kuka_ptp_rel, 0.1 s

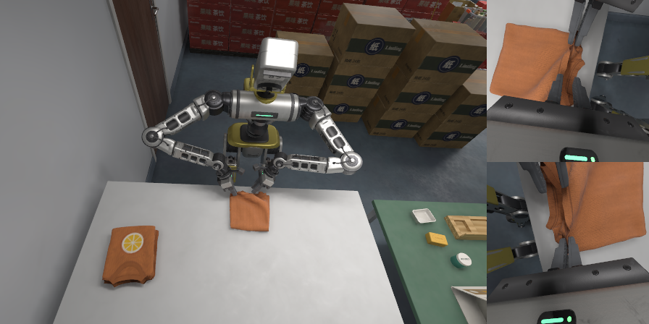R joints 63 59 -101 135 43 -52 -5, 300 -107 834, 22 41 -89, 97 0 24, 5. L joints 77 31 -109 131 43 -56 20, 293 -13 864, 19 -46 -87, -98 1 -22, 20. Torso joints 423. Base. Camera 938 -182 1892, -62 9 -78, 2 99 10

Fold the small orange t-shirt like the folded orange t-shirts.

R: GRIP(1.7)
L: PTP_REL {A1 1.17, A2 -0.09, A3 0.04, A4 0.55, A5 2.09, A6 -2.00, A7 0.03}
L: GRIP(26.8)
